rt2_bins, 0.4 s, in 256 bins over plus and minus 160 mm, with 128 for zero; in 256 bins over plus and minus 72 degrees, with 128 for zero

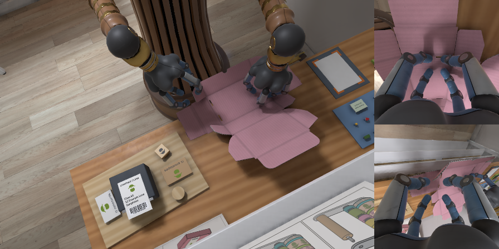R 479 -158 897, 30 45 -84, 56 64 53, 53, tips 0 -37 179, 35 0 179, 0 36 179, -37 0 179. L 568 99 822, 0 0 -100, 69 73 0, 37, tips 0 28 179, 29 1 179, -1 -28 179, -28 1 179. Base. Camera 837 -270 1601, -33 8 -94, 42 91 -7

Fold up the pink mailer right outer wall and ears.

0 106 103 106 106 103 112 212 128 133 126 120 128 124 128 119 124 136 128 125 128 128 128 128 128 128 206 128 127 128 128 128 128 128 128 128 128 128 128 128 128 128
